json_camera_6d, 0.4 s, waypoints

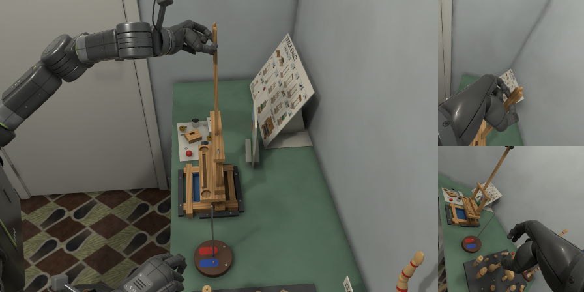R -105 272 735, 28 42 86, 59 -78 18, 46, tips 15 16 124, 24 77 125, 6 77 125, -10 40 66, -21 39 59. L -4 -246 891, 89 27 38, 10 69 -72, 8, tips 17 -31 107, 18 -61 108, 6 -45 62, -10 -43 56, -22 -42 51. Base. Camera 1021, 0 -71 -71
{"right": {"position": [-0.105, 0.272, 0.735], "rotation": [-0.753, -0.461, 0.470, 0.595, -0.783, 0.184], "gripper": 0.046, "thumb": [0.015, 0.016, 0.124], "index": [0.024, 0.077, 0.125], "middle": [0.006, 0.077, 0.125], "ring": [-0.010, 0.040, 0.066], "little": [-0.021, 0.039, 0.059]}, "left": {"position": [-0.004, -0.246, 0.891], "rotation": [0.450, -0.673, -0.587, 0.098, 0.691, -0.716], "gripper": 0.008, "thumb": [0.017, -0.031, 0.107], "index": [0.018, -0.061, 0.108], "middle": [0.006, -0.045, 0.062], "ring": [-0.010, -0.043, 0.056], "little": [-0.022, -0.042, 0.051]}, "base": [0.000, 0.000, 0.000]}

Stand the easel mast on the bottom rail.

{"right": {"position": [-0.105, 0.272, 0.735], "rotation": [-0.753, -0.460, 0.471, 0.594, -0.783, 0.184], "gripper": 0.046, "thumb": [0.015, 0.016, 0.124], "index": [0.024, 0.077, 0.125], "middle": [0.006, 0.077, 0.125], "ring": [-0.010, 0.040, 0.065], "little": [-0.021, 0.039, 0.059]}, "left": {"position": [-0.004, -0.239, 0.899], "rotation": [0.450, -0.673, -0.587, 0.098, 0.691, -0.716], "gripper": 0.000, "thumb": [0.017, -0.039, 0.104], "index": [0.020, -0.050, 0.102], "middle": [0.006, -0.045, 0.063], "ring": [-0.010, -0.043, 0.055], "little": [-0.022, -0.042, 0.051]}, "base": [0.000, 0.000, 0.000]}
